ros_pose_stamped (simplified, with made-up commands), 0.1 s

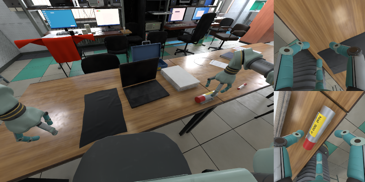R 496 -588 859, 1 0 -100, -96 -26 -1, 89, tips 0 -53 147, 46 26 146, -45 26 146. L 308 375 888, 0 0 -100, 98 20 0, 59, tips 0 38 146, 33 -19 146, -33 -19 146. Base. Head -6 45. Camera 105 -9 1303, 70 -7 -71, -10 -99 0
right_pose: {position: {x: 0.4957, y: -0.5879, z: 0.8589}, orientation: {x: -0.795, y: 0.606, z: -0.003, w: 0.001}}
right_gripper: {position: 0.0890}
right_thumb: {thumb_x: 0.0000, thumb_y: -0.0529, thumb_z: 0.1468}
right_index: {index_x: 0.0455, index_y: 0.0259, index_z: 0.1465}
right_middle: {middle_x: -0.0454, middle_y: 0.0259, middle_z: 0.1465}
left_pose: {position: {x: 0.3075, y: 0.3751, z: 0.8879}, orientation: {x: 0.631, y: 0.776, z: 0.003, w: 0.000}}
left_gripper: {position: 0.0592}
left_thumb: {thumb_x: 0.0000, thumb_y: 0.0379, thumb_z: 0.1465}
left_index: {index_x: 0.0326, index_y: -0.0186, index_z: 0.1464}
left_middle: {middle_x: -0.0325, middle_y: -0.0186, middle_z: 0.1464}
base: {forward: 0.0000, left: 0.0000, turn_left: 0.000}
head: {pan: -0.105, tilt: 0.784}

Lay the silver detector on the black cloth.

right_pose: {position: {x: 0.4941, y: -0.5849, z: 0.8134}, orientation: {x: -0.795, y: 0.607, z: -0.002, w: 0.001}}
right_gripper: {position: 0.0894}
right_thumb: {thumb_x: 0.0000, thumb_y: -0.0527, thumb_z: 0.1468}
right_index: {index_x: 0.0459, index_y: 0.0260, index_z: 0.1465}
right_middle: {middle_x: -0.0458, middle_y: 0.0260, middle_z: 0.1465}
left_pose: {position: {x: 0.3076, y: 0.3750, z: 0.8878}, orientation: {x: 0.631, y: 0.776, z: 0.003, w: 0.000}}
left_gripper: {position: 0.0598}
left_index: {index_x: 0.0330, index_y: -0.0190, index_z: 0.1467}
left_middle: {middle_x: -0.0330, middle_y: -0.0190, middle_z: 0.1467}
base: {forward: -0.0001, left: 0.0002, turn_left: 0.000}
